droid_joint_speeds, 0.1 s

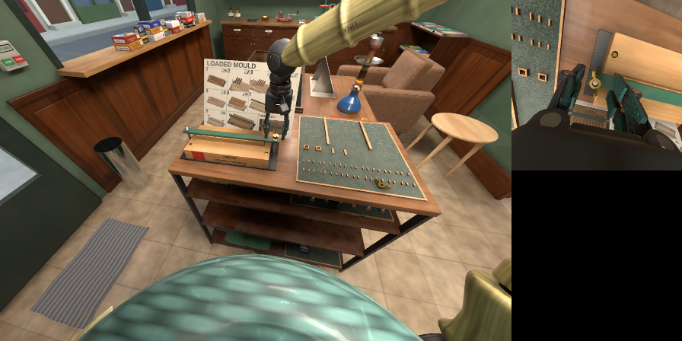R joints 142 15 44 107 138 59 60, 659 7 122, 0 0 -100, 6 100 0, 48. Torso joints 506. Camera 129 10 492, 66 9 -74, 13 -99 0

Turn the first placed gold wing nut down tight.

[-0.23, 0.26, 0.29, -0.01, -0.36, 0.21, -1.13, 0.35, 0.002]
